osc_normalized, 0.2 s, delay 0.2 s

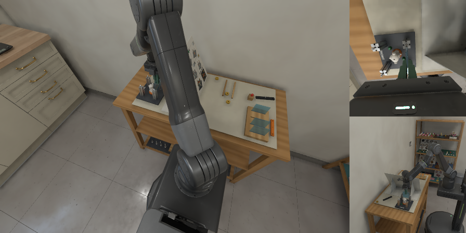R 480 359 136, 0 0 -100, -2 -100 0, 3. Base. Camera -102 28 728, 53 20 -82, 35 -94 0

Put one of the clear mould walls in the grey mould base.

[0.002, -0.001, -0.092, 0.000, 0.000, 0.000, 1.00, 0.000, 0.000, 0.000]
